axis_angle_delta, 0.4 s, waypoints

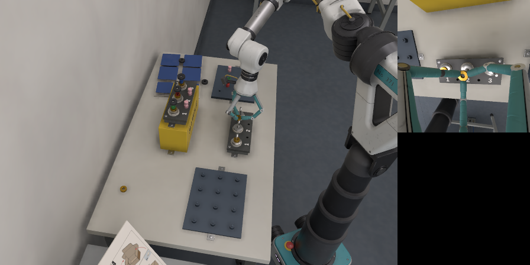R 253 -381 74, 15 8 -99, -88 -44 -17, 17, tips 0 -14 167, 13 7 166, -13 7 166. Base. Camera 743 461 1063, -25 -63 -74, -94 35 2

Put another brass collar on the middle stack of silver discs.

position: -0.3 0.0 -0.1; rotation: -0.05 -0.13 0.99 3.1; gripper: 0.2; thumb: 0.0 0.4 -0.2; index: -0.7 -0.3 -0.3; middle: 0.9 -0.2 -0.4
base: 0.0 0.0 0.0
